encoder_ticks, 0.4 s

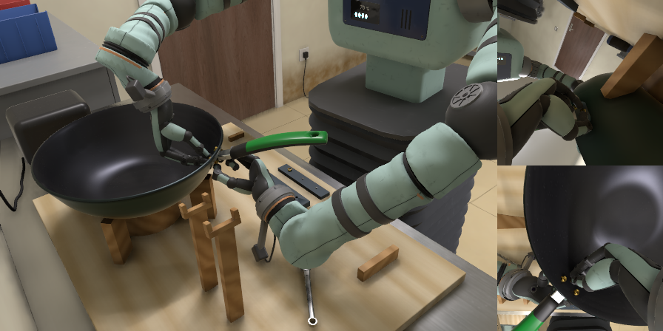R joints 74 38 -61 73 134 -103 132, 498 -47 1005, -51 72 -46, 30 -36 -88, 0, tips 11 38 103, 18 44 105, 4 44 105. L joints 72 32 -107 69 -106 -86 139, 486 -36 998, 53 -78 34, 84 52 -12, 2, tips 14 -29 90, 15 -50 92, 5 -36 62. Torso joints 302. Base. Camera 831 484 1397, -52 -65 -56, -75 66 -7
2887,2483,1356,2884,3568,878,3549,0,11,38,103,18,44,105,4,44,105,2871,2413,833,2831,836,1070,3624,2,14,-29,90,15,-50,92,5,-36,62,302,0,0,2048

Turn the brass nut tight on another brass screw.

2886,2481,1354,2887,3565,881,3551,0,13,41,102,17,41,104,4,43,105,2882,2428,823,2866,832,1115,3533,0,15,-29,90,16,-44,91,5,-36,62,302,0,0,2048
